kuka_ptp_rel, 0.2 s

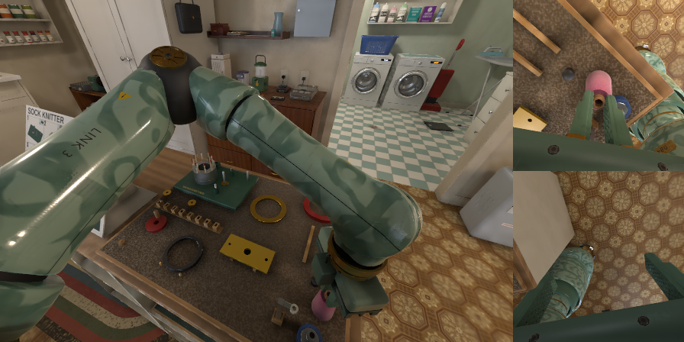R joints 145 76 -108 119 158 -132 93, 402 -363 232, -1 0 -100, 0 -100 0, 110. L joints 124 5 -109 112 127 -80 62, 379 -27 91, 0 0 -100, -87 -49 0, 14. Torso joints 222. Base. Camera 197 35 469, 73 33 -60, 41 -91 0

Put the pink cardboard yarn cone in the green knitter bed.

L: PTP_REL {A1 0.76, A2 0.12, A3 0.51, A4 0.00, A5 1.11, A6 -0.46, A7 -0.12}
L: GRIP(0.0)
